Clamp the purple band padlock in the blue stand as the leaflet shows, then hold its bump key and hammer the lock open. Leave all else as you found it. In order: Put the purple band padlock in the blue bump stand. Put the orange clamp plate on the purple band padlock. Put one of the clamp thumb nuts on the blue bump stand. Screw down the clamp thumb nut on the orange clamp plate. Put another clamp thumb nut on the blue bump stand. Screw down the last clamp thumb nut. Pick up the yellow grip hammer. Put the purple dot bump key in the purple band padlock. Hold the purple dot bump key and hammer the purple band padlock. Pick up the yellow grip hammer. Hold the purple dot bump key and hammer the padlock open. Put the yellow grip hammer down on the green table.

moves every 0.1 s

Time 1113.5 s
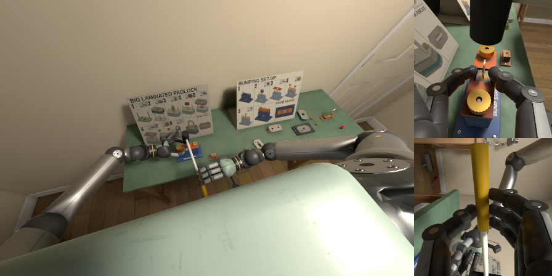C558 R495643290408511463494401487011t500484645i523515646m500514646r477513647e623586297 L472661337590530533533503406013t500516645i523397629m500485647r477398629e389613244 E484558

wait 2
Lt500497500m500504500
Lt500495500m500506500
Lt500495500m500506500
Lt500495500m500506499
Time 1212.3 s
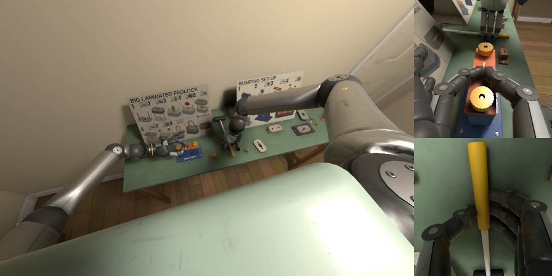C558 R536682351496600503403497475012t500484645i523514646m500514647r477514647e596567330 L472661337591530528528503404000t500508644i523422645m500494646r477423645e389611248 E484558

R504495500498499510500
R504496500498500513500
R505496500497500516500
R505496501497500518500
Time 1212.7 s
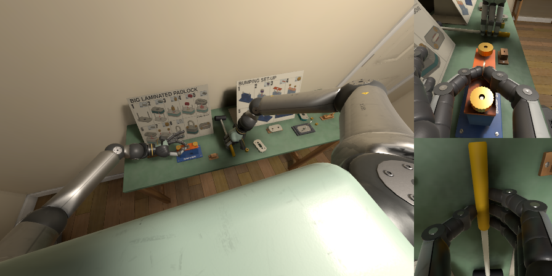C558 R537681352476597499406476475012t500484645i523514646m500514647r477514647e606566324 L472661337591531528528503404000t500508644i523422645m500494646r477423645e389611248 E484558

R506496501497499519500e524497482
R507496501497499520500
R507496501496499520500
R507495501495499519500
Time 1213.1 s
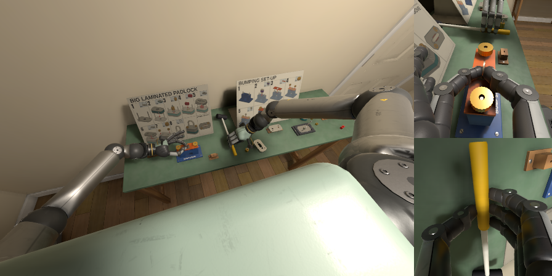C558 R539679352449586493417449476012t500484645i523514646m500514647r477514647e615566316 L471661337591531528528503404000t500508644i523422645m500494646r477423645e388611248 E484558

R507495502495500519500
R507495501494500519500
R507494500493500519500
R506492501493500519500
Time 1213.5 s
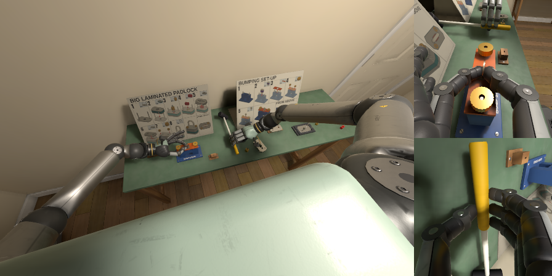C558 R541676353427567485435426482012t500484645i523514646m500514647r477514647e617569313 L471661337591531528528503404000t500508644i523422645m500494646r477423645e388611248 E484558

R506492501492500518500
R506492501491500518500
R506491501491501518500
R505490500490501517500
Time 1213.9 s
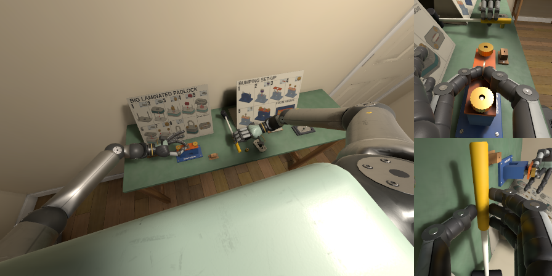C558 R544672354413543478457410494012t500484645i523515646m500514647r477513647e615576313 L471661337591531528528503404000t500508644i523422645m500494646r477423645e388611247 E484558

R505489500489501516500
R505488501490502517500
R505486501491502517500
R505483498491502517500
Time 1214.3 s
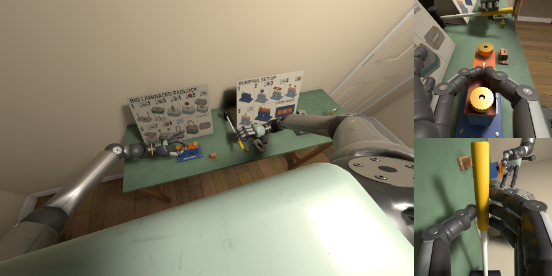C558 R546667355404517476481402509012t500484645i523515647m500514647r477513646e610586312 L471661337591531528528503404000t500508644i523422645m500494646r477423645e388611247 E484558

R505477489494501516500i500488495r500488496
R505474477498500514500
R504474466503499509500
R503477460505498504500
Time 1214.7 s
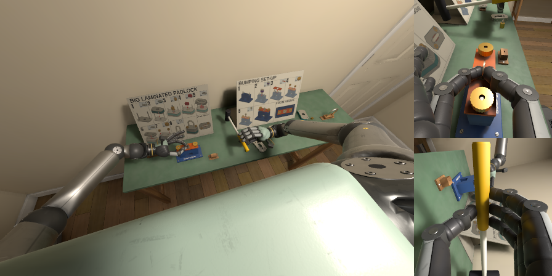C558 R548656344403500475497401511012t500484645i523515646m500514647r477513647e616587305 L471661337591531528528503404000t500508644i523422645m500494646r477423645e388611247 E484558

R503479460506497502500
R502482463505497502500
R501484467505497502500
R501486470505498501500
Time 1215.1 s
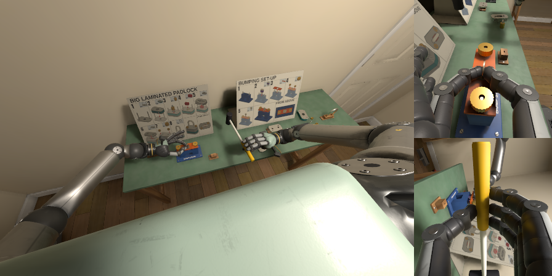C558 R549649329404500471499400504012t500484645i523515646m500514647r477513647e627578297 L471661337591531528528503404000t500508644i523422645m500494646r477423645e388611248 E484558

R501488475504498501500
R501489477503498501500
R500490482502498501500
R501493486502499501500
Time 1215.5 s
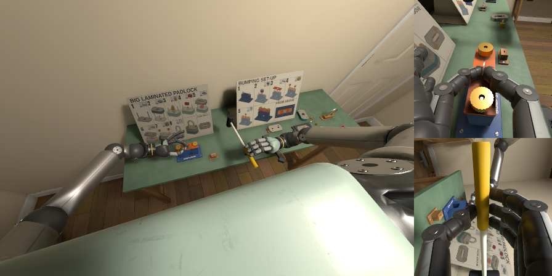C558 R550645321405500469500400501012t500484645i523515646m500514647r477513647e631572293 L471661337591531528528503404000t500508644i523422645m500494646r477423645e388611248 E484558

R500496492 Lt500491496m500514493
hold
hold
R499499498
hold
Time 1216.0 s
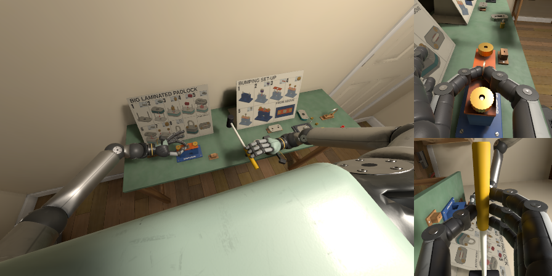C558 R550644319405500469500400500012t500484645i523515646m500514647r477513647e632571292 L471661337591531528528503404000t500508644i523422645m500494646r477423645e388611248 E484558

R495499496502500500500
R487498492
R478498486503499501500t500522489i500486494m500487494
R471498482503499501500
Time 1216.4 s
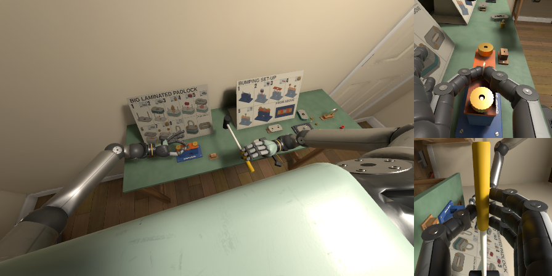C558 R543644315405500468501400497012t500484645i523515646m500514646r477513647e632571292 L471661337591531528528503404000t500508644i523422645m500494646r477423645e388611248 E484558

R465497479503499501500
R460496475504499501500
R458496474504500501500e496507503
R457496472503500502500e494510505
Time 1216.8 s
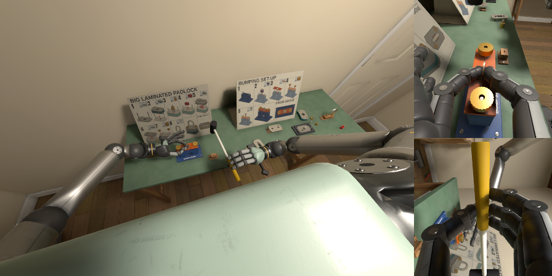C558 R526643305405500467503400493012t500484645i523515646m500514646r477512647e631574292 L471661337591531528528503404000t500508644i523422645m500494646r477423645e388611248 E484558

R458496473503500502500
R459496473503500502500
R462496477503500502500
R465499481
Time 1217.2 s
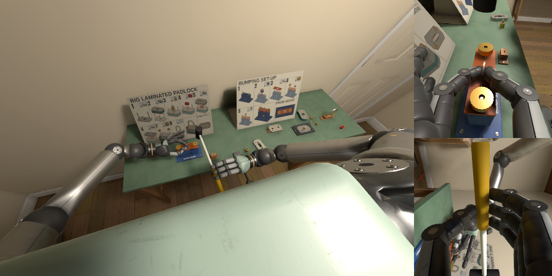C558 R509642295406498467506401490012t500484645i523515646m500514646r477512647e627580294 L471661337591531528528503404000t500508644i523422645m500494646r477423645e389611248 E484558

R470502487502500500500
R473503490
R477503493
R482503495
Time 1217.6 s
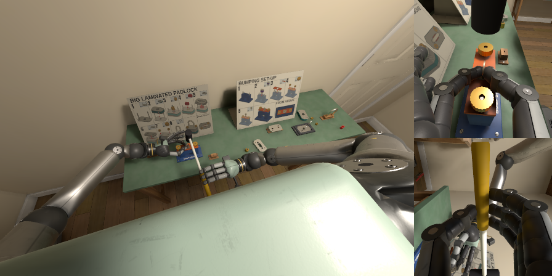C558 R498643291406498467506401489012t500484645i523515646m500514646r477512647e623587296 L472661337591531528528503404000t500508644i523422645m500494646r477423645e389611248 E484558

R489502497
hold
R499499498
hold
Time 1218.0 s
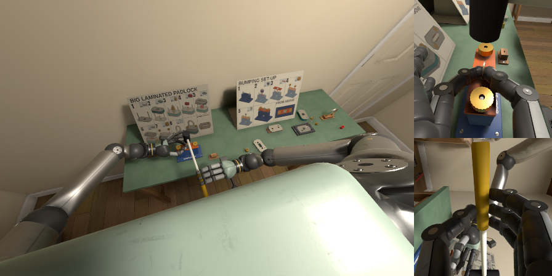C558 R496644291406498467506401489012t500484645i523515646m500514646r477512647e621589296 L472661337591531528528503404000t500508644i523422645m500494646r477423645e389611248 E484558

hold
L499499500500505500500
L499499502500509500500
L499499502500507500500
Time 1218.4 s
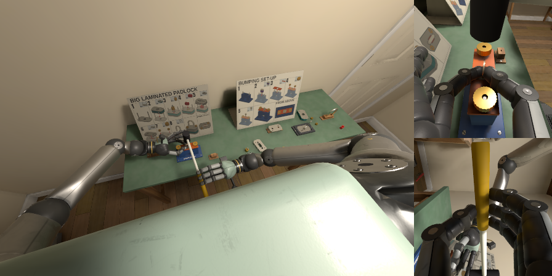C558 R496644291406498467506401489012t500484645i523515646m500514646r477512647e621589296 L471661338593530520520503402000t500509644i523422645m500494646r477423645e389609253 E484558

Lt500490495m500515492
Lt500487494m500518491r500499500
Lt500485492m500521488
R499500499500500501500 Lt500482490m500525484
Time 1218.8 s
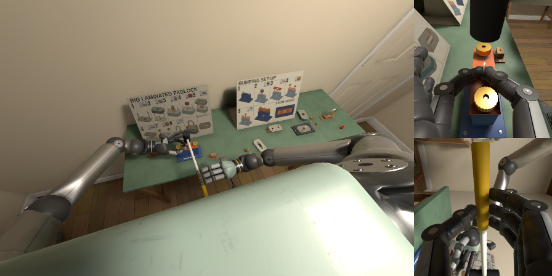C558 R496644291406498467506401489012t500484645i523515646m500514646r477512647e621589296 L471661338593531519519503402000t500509644i523422645m500495646r477422645e389608255 E484558

R498503498498500505500 Lt500480489m500528482
R496507497495501508500 Lt500479488m500529481
R496509498493500510500
R498510499494500511500
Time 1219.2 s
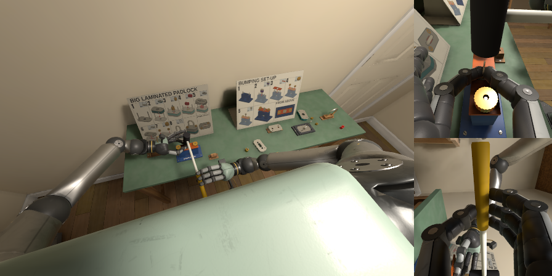C558 R494647291407484468518402497012t500484645i523515646m500514646r477512647e617596295 L471661338593531519519503402000t500508644i523422645m500495646r477422645e389608255 E484558

R499510500495500507500 L499499500
R500508499497500502500
hold
R500501500
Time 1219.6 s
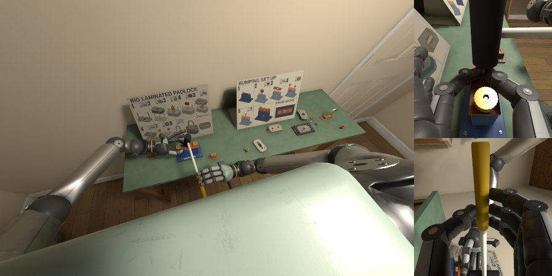C558 R494650291407479469522402502012t500484645i523515646m500514646r477512647e614601294 L471661338593531519519503402000t500508644i523422645m500495646r477422645e390608255 E484558

hold
hold
R498487497504500501500
R497477495508501501500
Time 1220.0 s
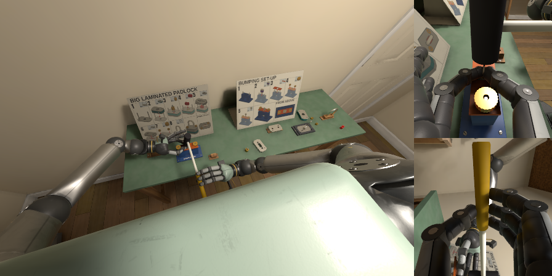C558 R494646290407479468522403498012t500484645i523515646m500514646r477512647e615600294 L471661338593531519519503402000t500508644i523422645m500495646r477422645e390608255 E484558

R497482496506501501500
hold
hold
hold
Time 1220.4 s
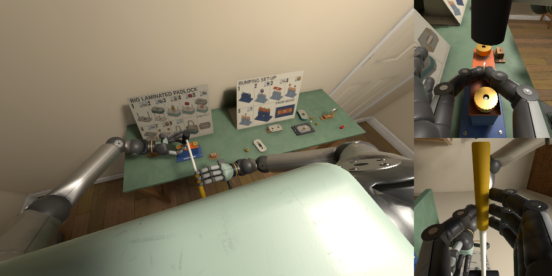C558 R494644290407480468523403495012t500484645i523515646m500513646r477512647e616598294 L471661338593531519519503402000t500508644i523422645m500495646r477422645e390608255 E484558

R498481496507501503500e504491504
R497463493513502506500e509483505
R495456493514502507500m500488496r500491496
R495461496513502505500
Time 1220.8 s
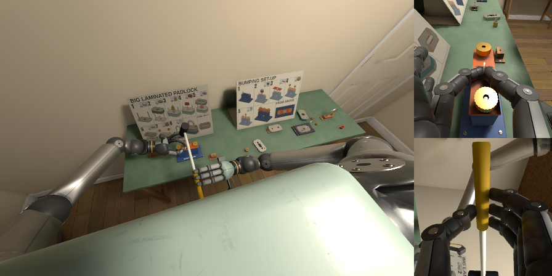C558 R492629288408478468529407479012t500484645i523515646m500514646r477512647e619592296 L471661338593531519519503402000t500508644i523422645m500495646r477422645e390608255 E484558

R496474498509502503500
R499497500501500501500
R504538504488497497500
R508574508477495492500
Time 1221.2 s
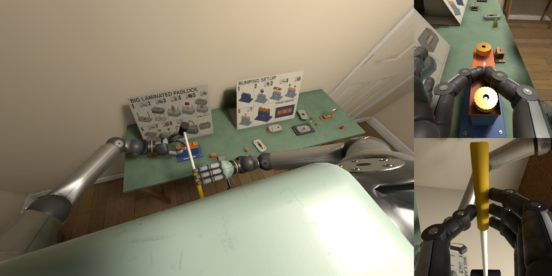C558 R493637289408478467527405487012t500484645i523515646m500514646r477513646e619593296 L471661338593531519519503402000t500508644i523422645m500495646r477422645e390608255 E484558

R510590509472494490500
R507549504
R499475495508502502500
R494421490525505508500i500492497r500483494e531458508
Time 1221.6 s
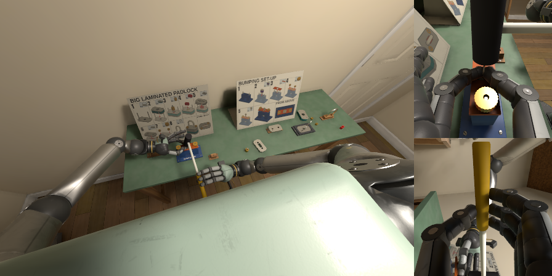C558 R494644290408478468525403495012t500484645i523515646m500514646r477512646e614601294 L471661338593531519519503402000t500508644i523422645m500495646r477422645e390608255 E484558

R496440491519504506500i500487495m500488495r500489496e521469507
R500504496499500499500
R501535500489497496500
R500522500493498498500
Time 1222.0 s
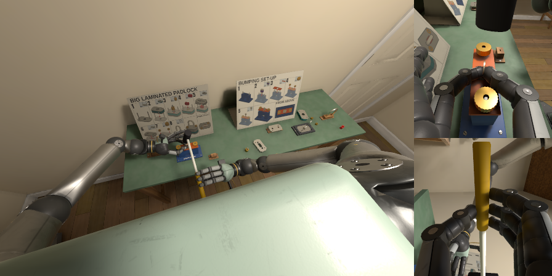C558 R494643289408479467525403494012t500484645i523515646m500513646r477512646e617597295 L471661338593531519519503402000t500508644i523422645m500495646r477422645e390608255 E484558

hold
R500500499
hold
R499490499504500501500
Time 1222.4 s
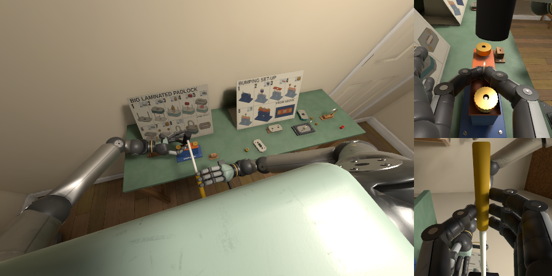C558 R494643289408479468525403494012t500484645i523515646m500513646r477512646e616598295 L471661338593531519519503402000t500508644i523422645m500495646r477422645e390608255 E484558

R497473497510500503500
R496462496514500504500r500491497
R496461497514501504500
R496471498509502503500
